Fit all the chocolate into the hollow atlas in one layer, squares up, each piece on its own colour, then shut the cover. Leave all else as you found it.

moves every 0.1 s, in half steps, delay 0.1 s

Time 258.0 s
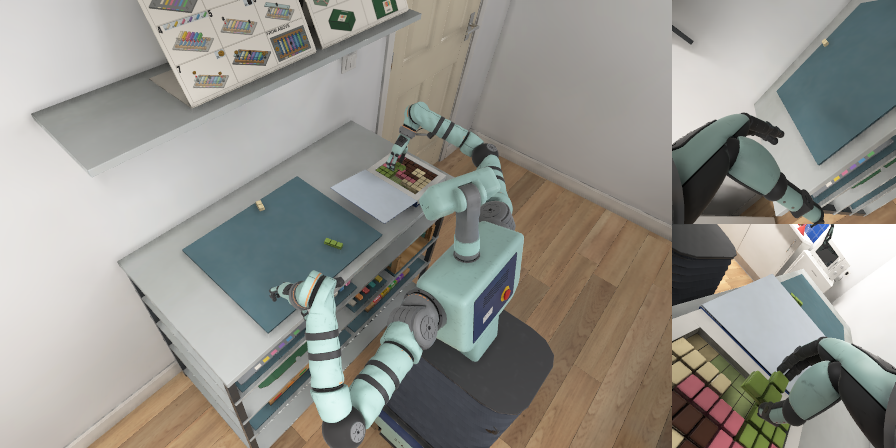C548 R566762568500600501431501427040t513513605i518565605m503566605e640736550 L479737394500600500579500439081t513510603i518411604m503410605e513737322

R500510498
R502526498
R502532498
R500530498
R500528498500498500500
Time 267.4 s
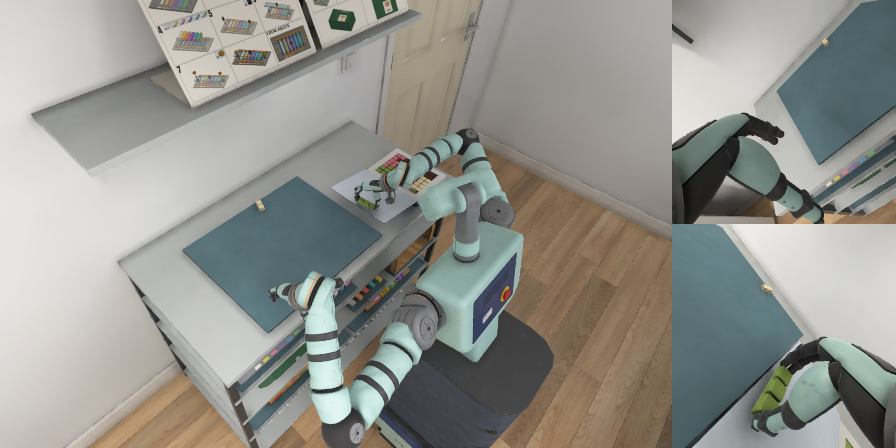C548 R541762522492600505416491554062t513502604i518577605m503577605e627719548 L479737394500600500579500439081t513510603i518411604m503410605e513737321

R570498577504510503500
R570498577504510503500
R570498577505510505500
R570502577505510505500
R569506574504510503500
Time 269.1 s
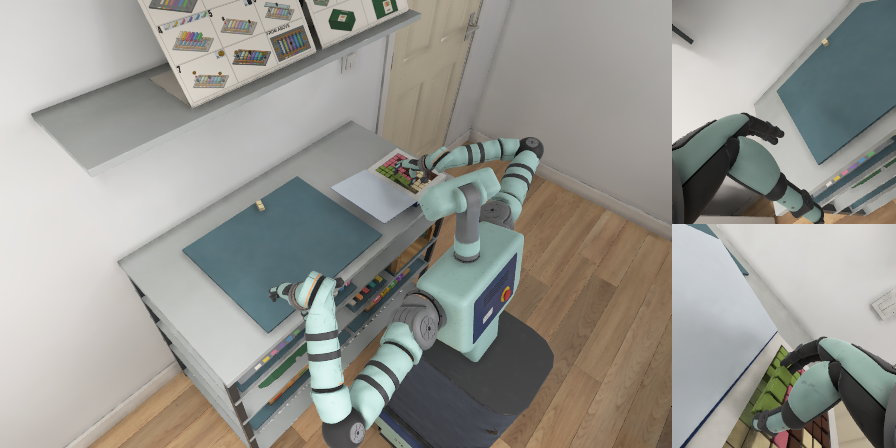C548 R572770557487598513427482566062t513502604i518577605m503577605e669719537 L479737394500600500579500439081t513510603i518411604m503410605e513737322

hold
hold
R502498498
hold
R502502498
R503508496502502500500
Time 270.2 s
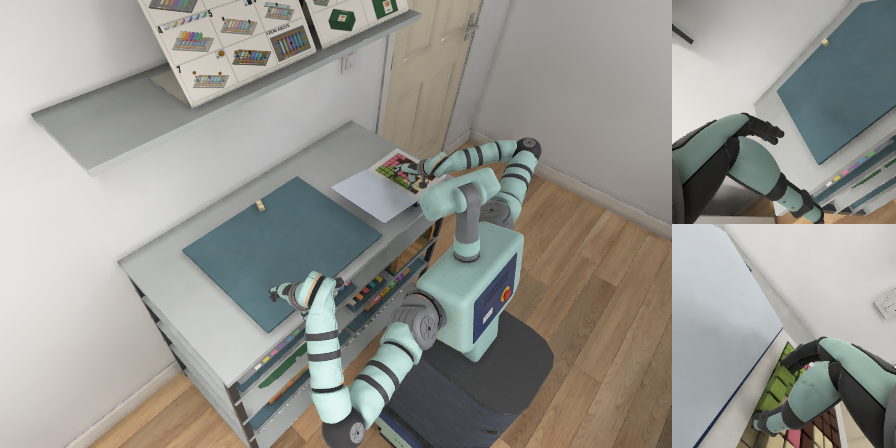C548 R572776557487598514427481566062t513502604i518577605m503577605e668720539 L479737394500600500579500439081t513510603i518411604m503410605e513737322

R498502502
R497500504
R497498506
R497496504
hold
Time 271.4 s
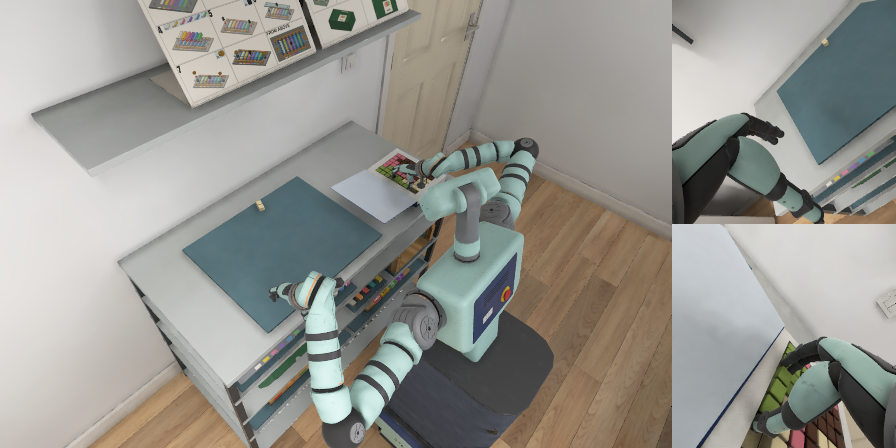C548 R571776558487598514427481566065t513501604i518578605m503578605e667721539 L479737394500600500579500439081t513510603i518411604m503410605e513737322

hold
R500498500t500499500i500501500m500501500
R497498504
R497498504i500499500
hold
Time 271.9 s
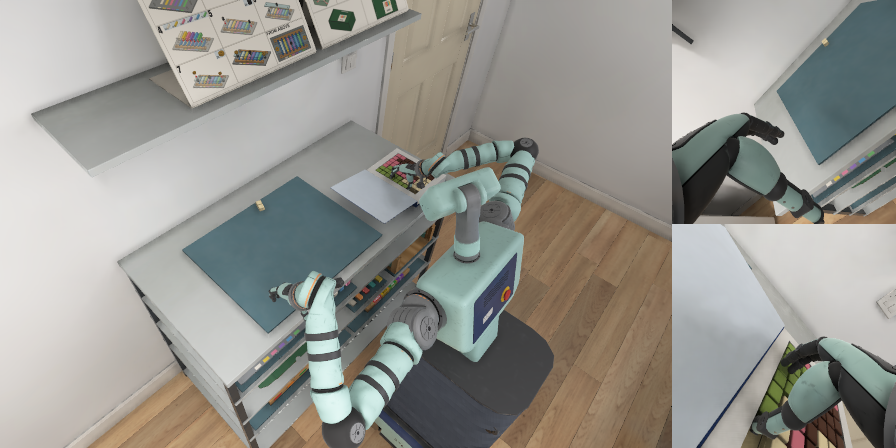C548 R570776558487598514427481566068t513500604i518579605m503579605e666721540 L479737394500600500579500439081t513510603i518411604m503410605e513737322

R502494498
R505492495
R507488493
R507480495
R505482497
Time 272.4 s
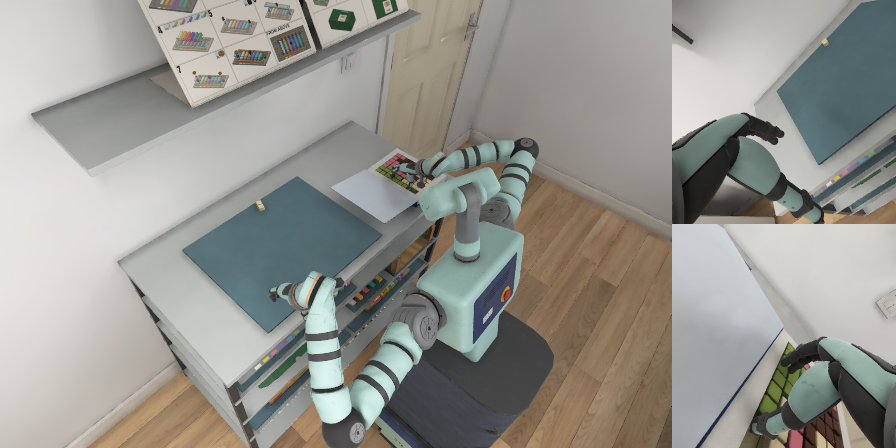C548 R571774557487598514427481566067t513499604i518579605m503579605e667720539 L479737394500600500579500439081t513510603i518411604m503410605e513737322

R502490498
hold
hold
R496472497
R486448498500502500500t500501500m500499500
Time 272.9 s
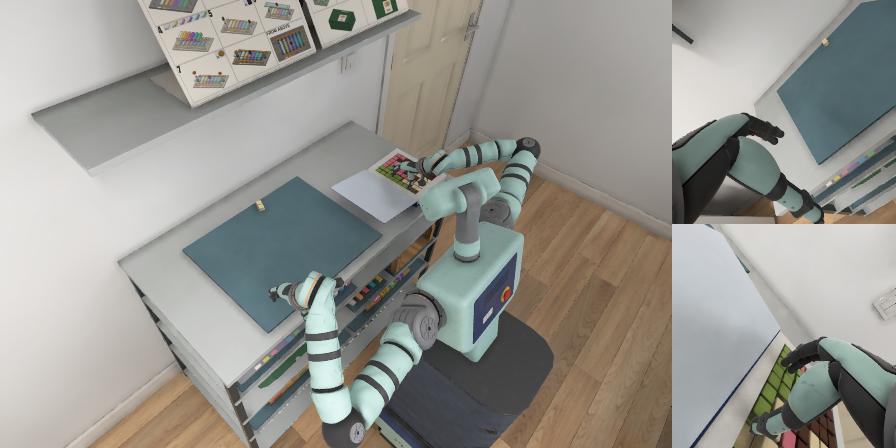C548 R571771557487598514427481566067t513499604i518579605m503579605e668720539 L479737394500600500579500439081t513510603i518411604m503410605e513737322

R454450494498506498500
R418464492494510497500t500502500i500499500m500500499e401512544
R398478491495512495500t500501500m500499500e379512544
R394486490497512495500t500502500e371512533
R396492489496514497500t500501500i500499500m500498500e373512519
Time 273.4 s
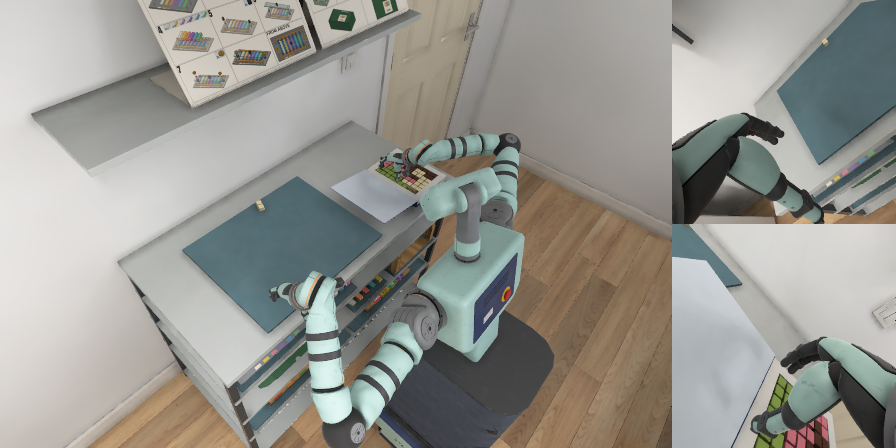C548 R552763556492599511432486572065t513501604i518578605m503579605e642722548 L479737394500600500579500439081t513510603i518411604m503410605e513736322

R396494489494514497500t500502500m500499500e373506505
R396494489494512497500t500501500i500499500m500499500
R396498489496512499500i500499500m500499500
R396500491496514499500i500499500
R394498490494514497500
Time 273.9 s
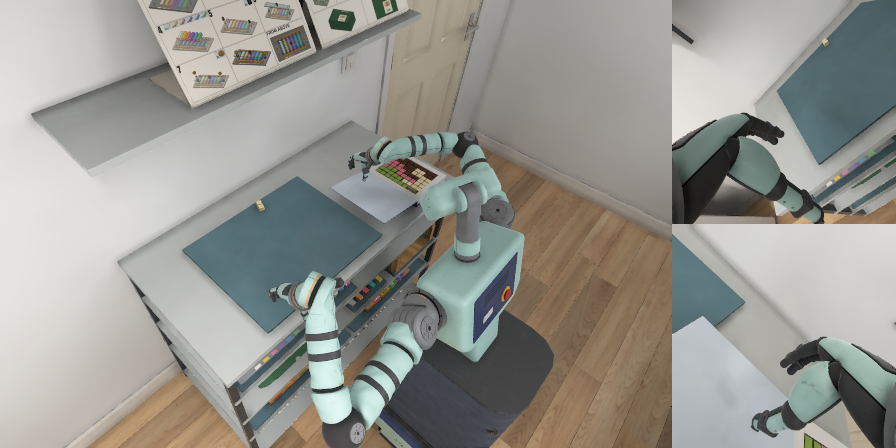C548 R522762553497600506441493580062t513502604i518577605m503577605e609723546 L479737394500600500579500439081t513510603i518411604m503410605e513736321

R394500492494512499500
R398502493496512499500
R408514493496512499500
R422526493498510502500
R452534496500506502500
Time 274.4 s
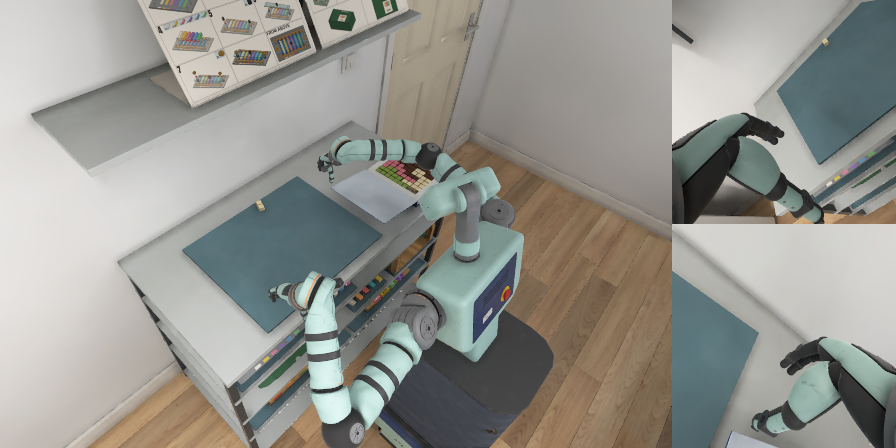C548 R492765551501600500452500587062t513502604i518576605m503577605e579727529 L479737393500600500579500439081t513510603i518411604m503410605e513736321

R480536501
R495524503
hold
hold
hold
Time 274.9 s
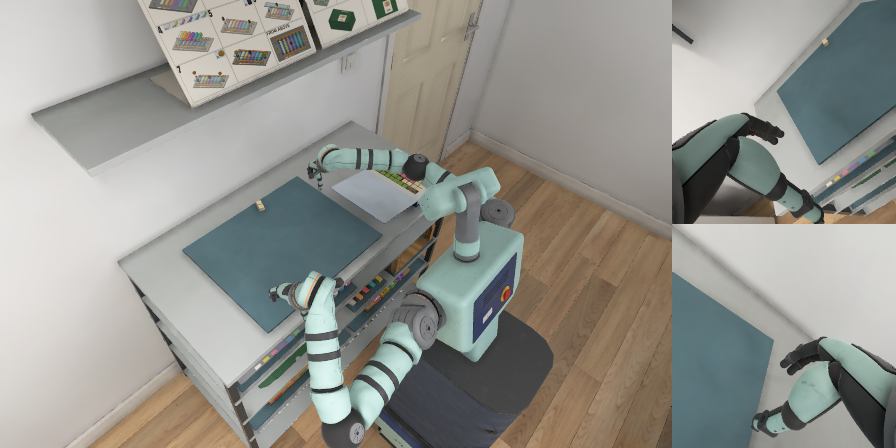C548 R489771551500600500452500588062t513502604i518576605m503577605e576730526 L479737394500600500579500439081t513510603i518411604m503410605e513736321

hold
hold
R508496501
hold
hold
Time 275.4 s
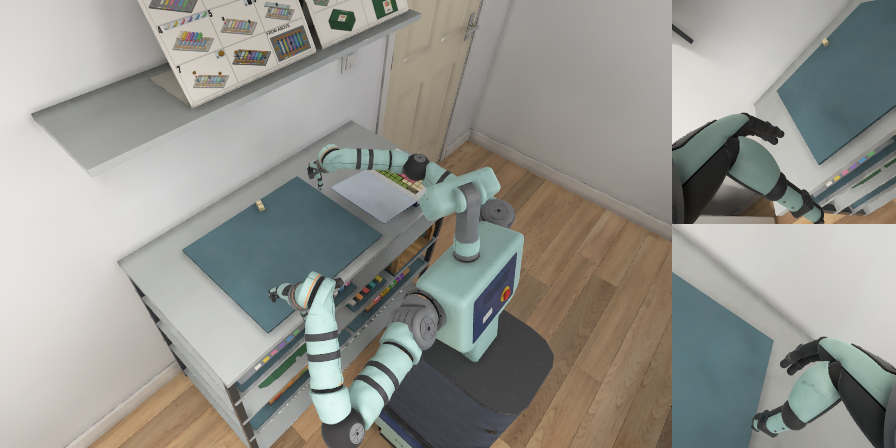C548 R489771551500600500452500588062t513502604i518576605m503577605e576730527 L479737394500600500579500439081t513510603i518411604m503410605e513736321

hold
hold
B503507500
B508518500
B513531500
B517541500
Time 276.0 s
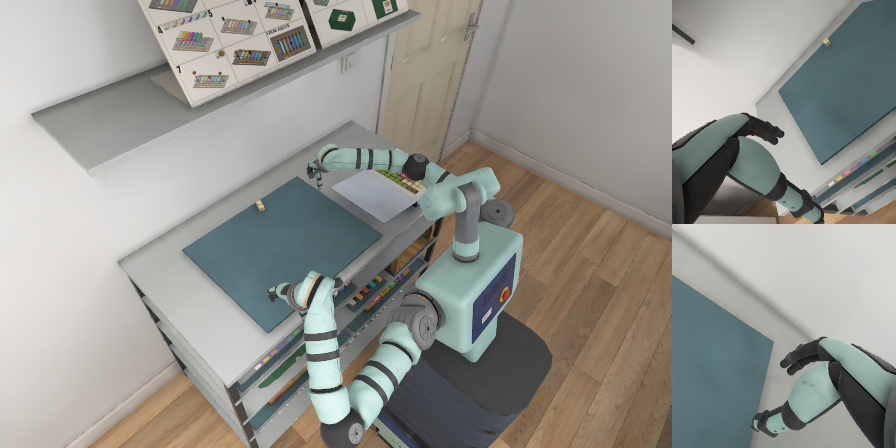C548 R483770549499600500452500588062t513502604i518576605m503577605e569730523 L473736391499600500579500439081t513510603i518411604m503410605e505736318

B520549500
B522554501
B523555501
B522553501
B520549500
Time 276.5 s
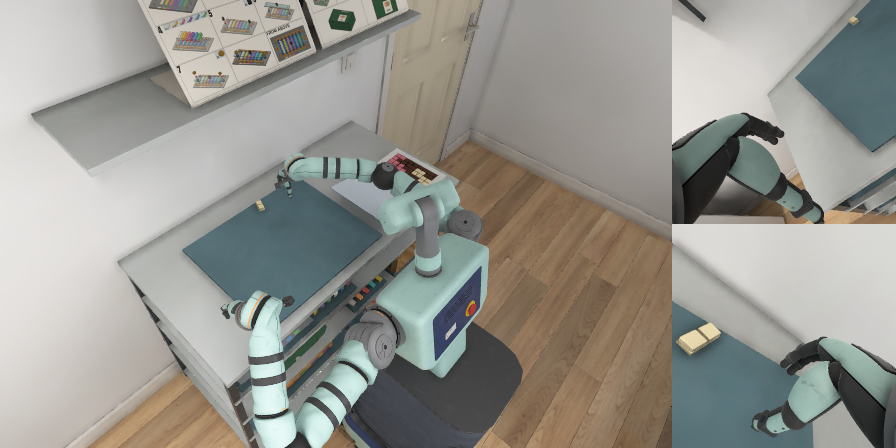C548 R453771534500600500452500588062t513502604i518576605m503577605e540730510 L443737377500600500580500439081t513510603i518411604m503410605e477736305

B517541500
B513530500
B507518500
hold
hold
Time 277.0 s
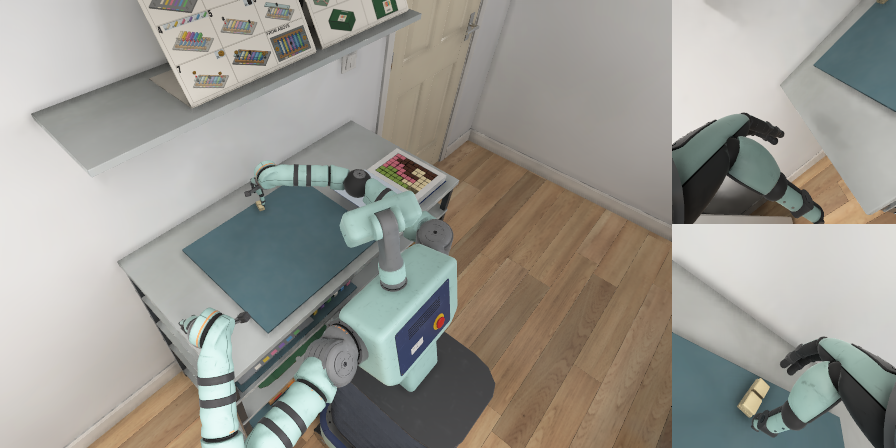C548 R438771528500600500452500588062t513502604i518576605m503577605e527730504 L428737370500600500580500439081t513510603i518411604m503410605e463736298

hold
hold
hold
hold
hold
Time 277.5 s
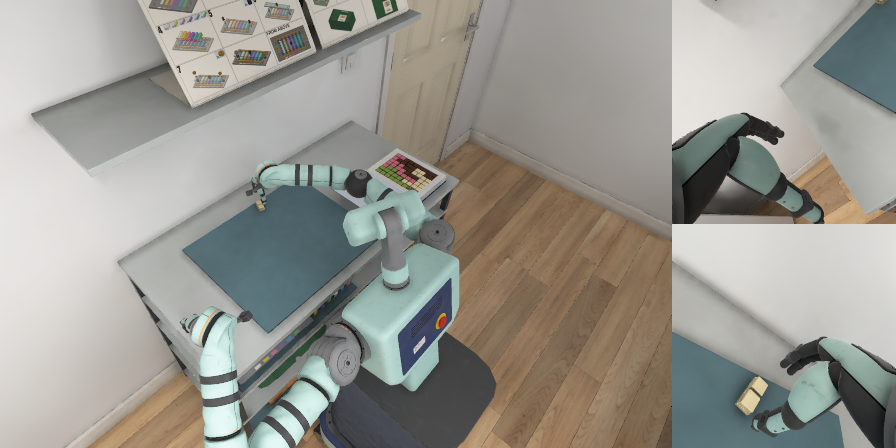C548 R439771528500600500452500588062t513502604i518576605m503577605e526730504 L429737370500600500580500439081t513510603i518411604m503410605e463736298

hold
R502516498t500505500i500495500m500496500
R497534495t500506500i500494500m500495500
R497534495500502500500t500506500i500494500m500495500
R500524498t500503500i500498500m500499500
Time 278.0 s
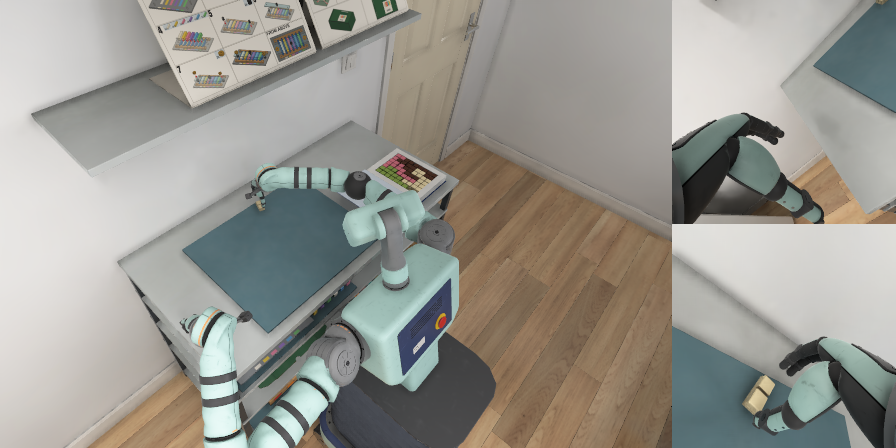C548 R438776527500600500452500588053t513507604i518572605m504573605e525733503 L430737371500600500580500439081t513510603i518411604m503410605e463736298

R504514499t500505500i500497500m500498500
R506508499t499502500i500499500m500499500
Rt499500500m500498500
hold
Rt500502500i500497500m500497500
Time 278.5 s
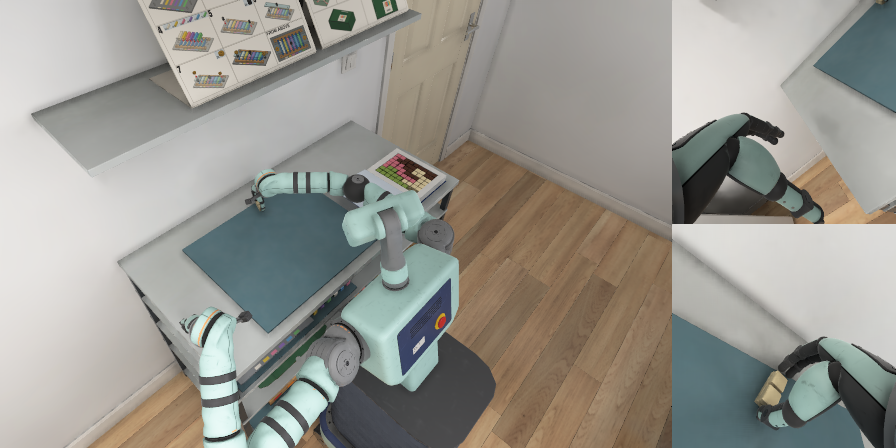C548 R438779527500600500453500588047t513510604i518569605m504570605e525735503 L430737371500600500580500439081t513510603i518411604m503410605e463736298

Rt500505500i500495500m500495500
Ri500495500m500495500
Rt500504500i500495500m500495500
Rt500499500i500499500m499500500
Rt500504500i500498500m500499500
Rt500506500
hold
Ri500497500m500498500
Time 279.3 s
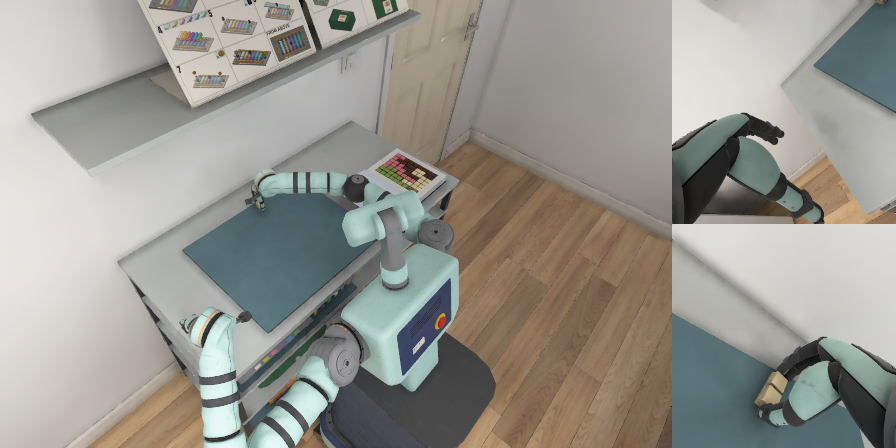C548 R438779527500600500453500588040t513513605i518565606m503566606e525735503 L430737371500600500580500439081t513510603i518411604m503410605e463736298

hold
Ri500496499
R504492501
R506470501
R512444500
R540432505500498500500
R571432512500494500500
